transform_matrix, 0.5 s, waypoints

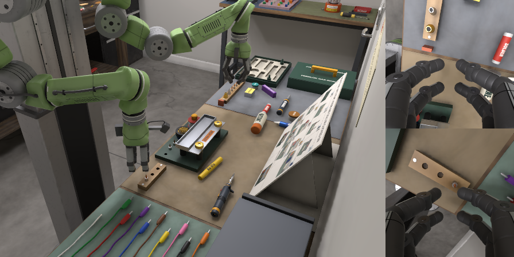R 299 -99 935, 0 2 -100, 55 -83 -2, 20, tips 18 -18 147, 18 18 146, -18 17 146, -18 -18 146. L 360 438 995, 0 0 -100, 97 23 0, 14, tips 18 15 147, 18 -15 147, -18 -15 147, -18 15 147. Base. Camera 791 -670 1551, -41 72 -56, 87 49 1
right matrix: 0.833 0.553 -0.004 0.299 0.553 -0.833 0.018 -0.099 0.007 -0.017 -1.000 0.935; gripper: 0.020; thumb: 0.018 -0.018 0.147; index: 0.018 0.018 0.146; middle: -0.018 0.017 0.146; ring: -0.018 -0.018 0.146
left matrix: -0.228 0.974 0.002 0.360 0.974 0.228 -0.002 0.438 -0.002 0.001 -1.000 0.995; gripper: 0.014; thumb: 0.018 0.015 0.147; index: 0.018 -0.015 0.147; middle: -0.018 -0.015 0.147; ring: -0.018 0.015 0.147
base: 0.000 0.000 0.000

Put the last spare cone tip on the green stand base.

right matrix: 0.833 0.553 0.002 0.301 0.553 -0.833 0.004 -0.108 0.004 -0.002 -1.000 0.934; thumb: 0.018 -0.019 0.146; index: 0.018 0.018 0.147; middle: -0.018 0.018 0.146
left matrix: -0.228 0.974 0.001 0.361 0.974 0.228 -0.002 0.438 -0.002 0.001 -1.000 0.995; gripper: 0.015; index: 0.018 -0.016 0.147
